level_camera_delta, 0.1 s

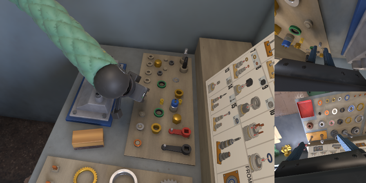R -90 201 -212, 0 100 0, 6 0 100, 110. L 21 551 479, 37 77 53, -82 0 57, 23. Base. Camera 601, 2 76 65, 100 -2 0

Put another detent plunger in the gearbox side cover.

R500500500 L504500506485498509500 B500500500
